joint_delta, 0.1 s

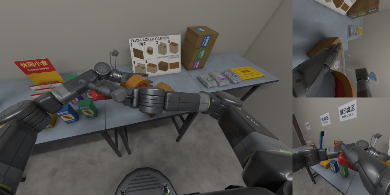R joints 69 22 -71 127 27 -51 97, 354 155 1078, -7 81 -59, 87 34 36, 0, tips 65 96 80, 21 40 79, 5 39 74, -12 38 70, -29 46 69. L joints 73 27 -74 77 133 -54 61, 490 -64 1030, -55 -83 8, -56 44 70, 30, tips 55 -104 74, 27 -143 97, 4 -154 102, -17 -146 97, -40 -123 84. Torso joints 285. Base. Head -6 46. Camera 93 -8 1373, 66 -7 -75, -11 -99 1

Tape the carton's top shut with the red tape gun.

R487500504498491510508500t500499500i500499496m500500495r500500498l500500500 L496499495494501494504499t501500500i500500500m500500500r494497496l493497496 B500500500
